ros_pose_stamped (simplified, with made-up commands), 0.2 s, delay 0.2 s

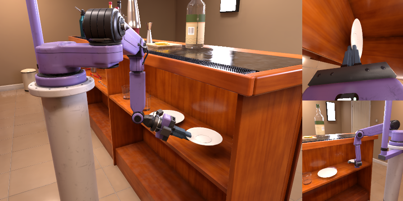R 446 24 689, 79 -48 -39, 33 -21 92, 3. Camera -70 -633 1126, 45 83 -32, 88 -48 -2
pose: {position: {x: 0.4462, y: 0.0241, z: 0.6887}, orientation: {x: 0.729, y: 0.404, z: 0.272, w: 0.481}}
gripper: {position: 0.0026}

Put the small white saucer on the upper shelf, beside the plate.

pose: {position: {x: 0.4677, y: 0.0330, z: 0.6523}, orientation: {x: 0.717, y: 0.432, z: 0.285, w: 0.468}}
gripper: {position: 0.0000}
